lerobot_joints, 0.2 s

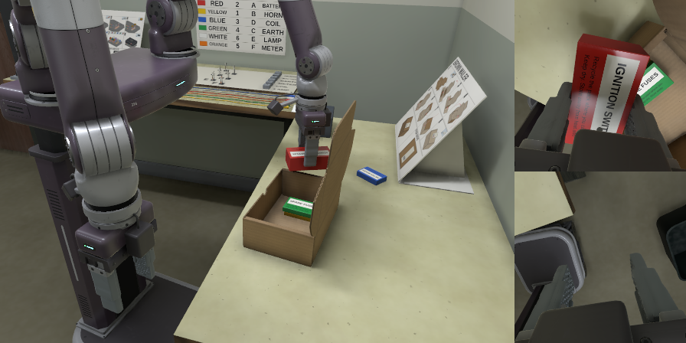R joints 35 46 4 113 0 18 -34, 367 -400 132, -1 0 -100, 0 -100 0, 60. L joints -10 42 19 93 -2 25 43, 467 122 124, 0 2 -100, 52 -86 -1, 54. Torso joints 794. Base. Camera 697 -700 549, -35 80 -49, 91 41 1
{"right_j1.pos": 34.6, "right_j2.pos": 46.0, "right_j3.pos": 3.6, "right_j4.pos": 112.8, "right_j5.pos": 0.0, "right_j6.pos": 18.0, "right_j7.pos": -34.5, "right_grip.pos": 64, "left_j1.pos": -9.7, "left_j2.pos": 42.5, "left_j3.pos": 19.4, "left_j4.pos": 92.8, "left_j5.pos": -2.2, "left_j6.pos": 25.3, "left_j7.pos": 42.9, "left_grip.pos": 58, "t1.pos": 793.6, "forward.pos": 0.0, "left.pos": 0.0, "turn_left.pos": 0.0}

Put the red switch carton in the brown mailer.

{"right_j1.pos": 34.6, "right_j2.pos": 46.0, "right_j3.pos": 3.6, "right_j4.pos": 112.7, "right_j5.pos": 0.1, "right_j6.pos": 18.0, "right_j7.pos": -34.6, "right_grip.pos": 64, "left_j1.pos": -17.5, "left_j2.pos": 45.5, "left_j3.pos": 17.6, "left_j4.pos": 88.1, "left_j5.pos": -1.2, "left_j6.pos": 28.6, "left_j7.pos": 38.1, "left_grip.pos": 43, "t1.pos": 793.6, "forward.pos": -0.1, "left.pos": -0.1, "turn_left.pos": 0.0}
